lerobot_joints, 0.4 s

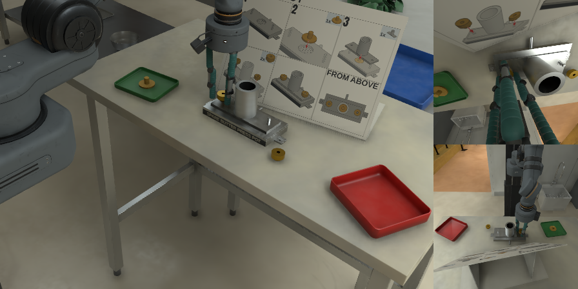R joints -7 12 49 95 -11 42 -51, 620 -9 51, 0 0 -100, 58 -82 0, 37. Torso joints 867. Base. Camera -226 -688 722, 61 50 -61, 66 -75 4
{"j1.pos": -7.3, "j2.pos": 11.7, "j3.pos": 49.5, "j4.pos": 94.7, "j5.pos": -10.5, "j6.pos": 41.8, "j7.pos": -50.7, "grip.pos": 29, "t1.pos": 866.8, "forward.pos": 0.0, "left.pos": 0.0, "turn_left.pos": 0.0}

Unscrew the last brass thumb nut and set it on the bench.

{"j1.pos": -14.6, "j2.pos": 21.3, "j3.pos": 50.1, "j4.pos": 93.0, "j5.pos": -11.3, "j6.pos": 42.7, "j7.pos": 2.2, "grip.pos": 29, "t1.pos": 866.9, "forward.pos": 0.0, "left.pos": 0.0, "turn_left.pos": 0.0}
